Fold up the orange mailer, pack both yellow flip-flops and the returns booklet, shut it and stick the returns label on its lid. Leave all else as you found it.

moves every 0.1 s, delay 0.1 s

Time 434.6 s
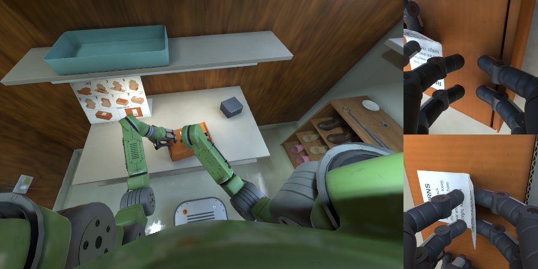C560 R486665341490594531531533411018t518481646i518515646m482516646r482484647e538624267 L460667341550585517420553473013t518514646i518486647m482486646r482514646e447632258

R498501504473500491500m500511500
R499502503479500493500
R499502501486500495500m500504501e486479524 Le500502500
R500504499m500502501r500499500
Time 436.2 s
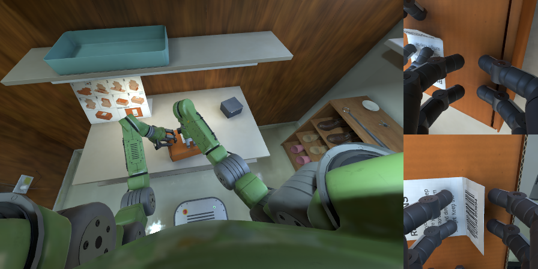C560 R485668341502600494533494406039t518472646i518527647m482527647r482474646e529614282 L460667341550585518420553473014t518515647i518486647m482486646r482515647e447633258

R502501496m500502500
R504501494t500502500i500496499m500496499r500504500
R508501492t500510499i500488497m500488497r500514498
R511501488t500518497i500479494m500478494r500525494
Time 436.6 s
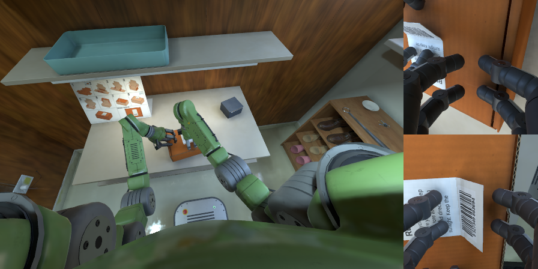C560 R487668338502600494533494406047t518465646i518528646m482528646r482468646e531615279 L460667341550585517420553473013t518515647i518486647m482486646r482515647e447633258

R510500485t500520495i500476492m500476492r500527491
R507499484t500496502i500511503m500511503r500491503
R505500483m500519505r500482505 Lr500505502
R499501485
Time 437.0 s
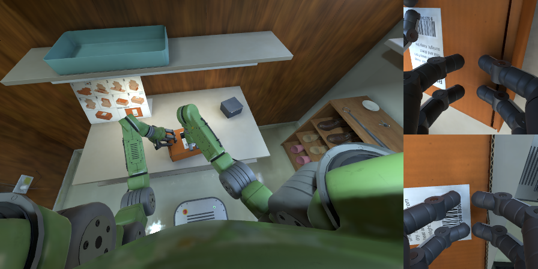C560 R490668333502600494533494406012t518482643i518510641m482510641r482490641e534616275 L460667341550585517420553473014t518515647i518486647m482486646r482515647e447633258

R490500491
R487500502
R488500514t500499500
R490500523
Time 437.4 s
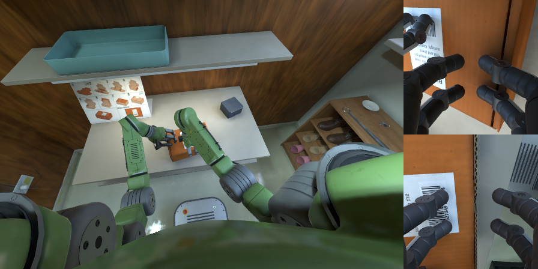C559 R487668330502600494533494406044t518471647i518530647m482530646r482470646e533616274 L460667341550585518420553473014t518515647i518486647m482486646r482515647e447633258

R491500526t500498500
R491500526
R491501527t500497500
R492501526t500496501r500498501
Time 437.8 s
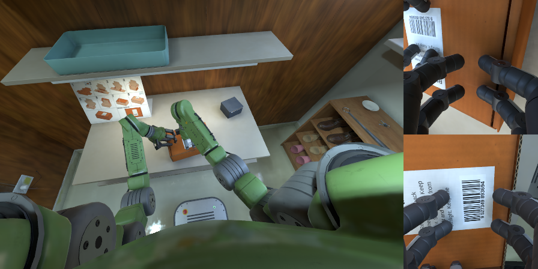C560 R483668341503600493533493406043t518471646i518530647m482530646r482471646e527614283 L460667341550585518420553473014t518515647i518486647m482486646r482515647e447633258

R493501526r500497501
R499501520r500495502
R509502513t500496501r500495502 Lt500505502
R514502501
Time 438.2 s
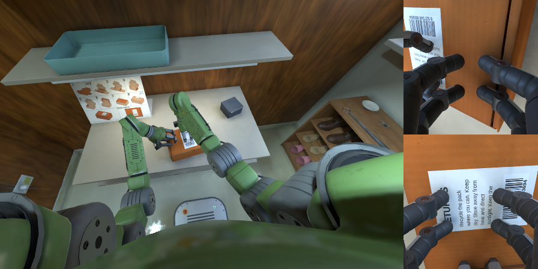C560 R481667352502600494533493406044t518471646i518530647m482530646r482471646e523610292 L460667341550585518420553473013t518515647i518486647m482486646r482514647e448633258

R514502488t500496501r500495501
R512503478
R511503474t500501500 Lt500506501
R508503479t500503499r500502500
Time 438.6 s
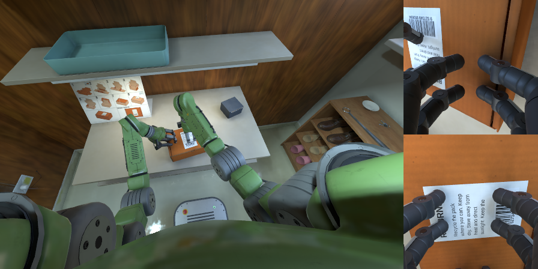C560 R486667347501600495533495406048t518467647i518530647m482530646r482465647e528613285 L460667341550585517420553473013t518514647i518486647m482486646r482514647e447633258

R504502489r500503500
R501502496r500504500
Rr500504500
Rt500499500i500502500m500502500 Li500499500m500498500r500507501
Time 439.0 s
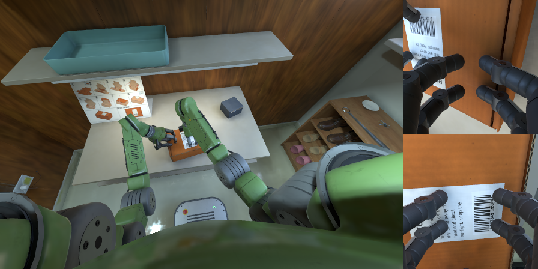C560 R487667343502600495532494406045t518469646i518530647m482530646r482466647e529614284 L460667341550585518420553473014t518515646i518486647m482486646r482514647e447633258

R503494498t500493500i500507500m500507500r500497500 L499494499t500512502i500493500m500493500r500514501
R507481500500500500500t500488500i500512500m500513500r500490500 L498479499t500519501i500488499m500487500r500521500
R515473507504500501500t500483500i500517500m500517500r500483500 L489468498t500521499i500483499m500483500r500522499
R526475513508500502500t500482500i500518500m500518500r500481500 L477465497t500514499i500482500m500481500
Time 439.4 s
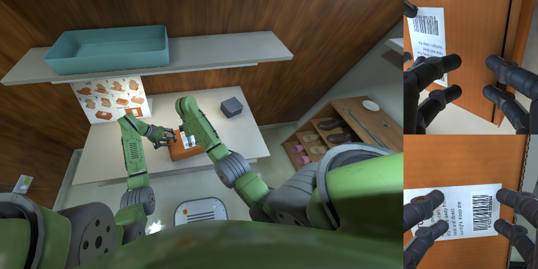C560 R489664343502600494532494406056t518464646i518536647m482536647r482464647e530612283 L459663341550585517420553472030t518526648i518480647m482480646r482525648e447632258

R537481518511500503500m500513500 L465466497t500512499i500481500m500481500r500512499
R542485522513500504500 L458467497t500512500i500481500m500481500r500513500
R544487524515500505500 L467475498t500514500i500481500m500482500r500515500
R545487525515500505500 L484488499
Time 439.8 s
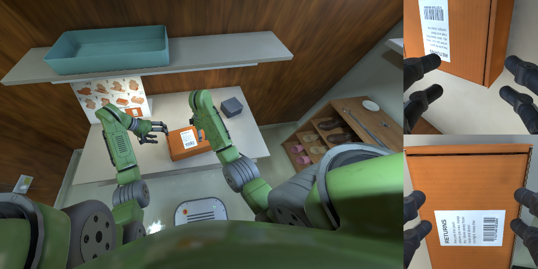C560 R502655352497599510532510406091t518446646i518553647m482553647r482446647e537613279 L446649340550585518420553473069t518544647i518459647m482458647r482543646e442625263

R545487525515500504500i500501500
R545486525515501504500 Lt500502500
R533490518512501503500
R515495508
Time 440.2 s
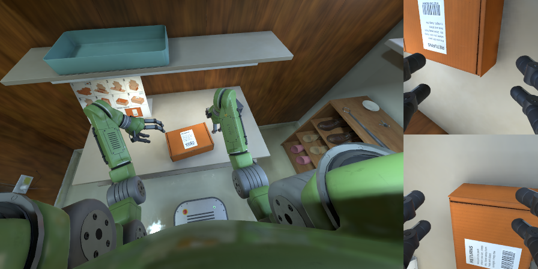C560 R523649365489594533530535411092t518446646i518554647m482554647r482446647e546619274 L442646340550585517420553472092t518554647i518446647m482446647r482554646e440622264

R503499501
hold
R499500498500500500500
hold
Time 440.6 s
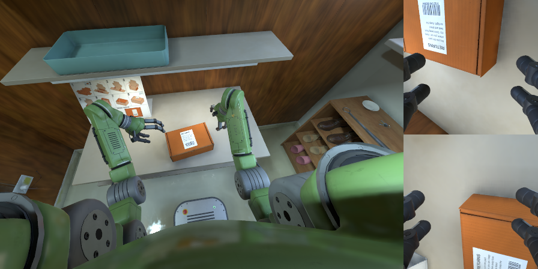C560 R524648366488593536530537412092t518446646i518554647m482554647r482446647e546619273 L442646340550585517420553472092t518554647i518446647m482446647r482554646e440622264

L501499499
hold
L501499499
hold
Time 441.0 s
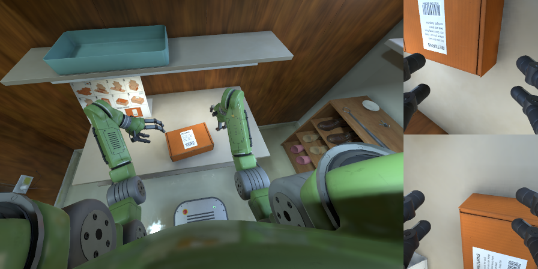C560 R524648366488593536530538412092t518446646i518554647m482554647r482446647e546619273 L442646340550585517420553472092t518554647i518446647m482446647r482554646e440622264

hold
hold
hold
hold
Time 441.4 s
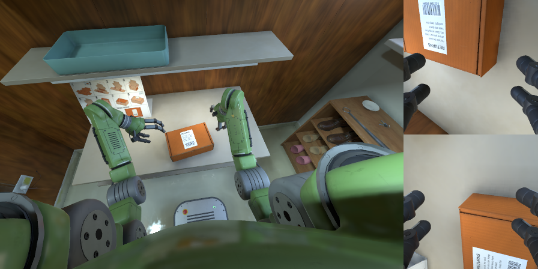C560 R524648366488593536530537412092t518446646i518554647m482554647r482446647e546619273 L442646340550585517420553472092t518554647i518446647m482446647r482554646e440622264

hold
hold
hold
hold
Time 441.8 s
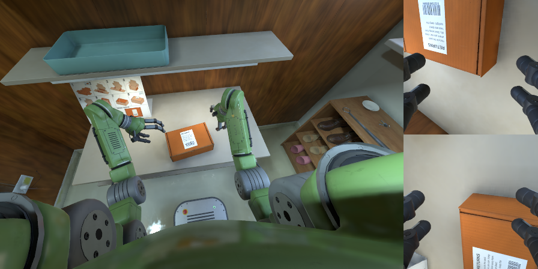C560 R524648366488593536530537412092t518446646i518554647m482554647r482446647e546619273 L442646340550585517420553472092t518554647i518446647m482446647r482554646e440622264

done
